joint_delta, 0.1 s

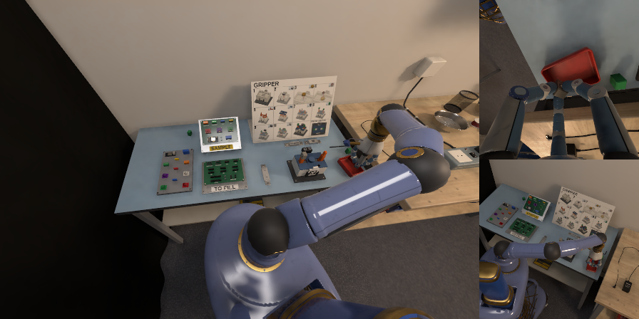R joints -72 -60 -125 72 -55 76 17, 127 -563 64, -14 0 -99, 38 -92 -5, 13, tips 0 -13 145, 14 7 146, -14 7 146. Torso joints 535. Base. Camera 4 116 699, 51 -28 -81, -48 -88 0

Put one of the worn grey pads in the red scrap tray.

R500489494506492486505487t500505498i482496490m518496491 B500500500
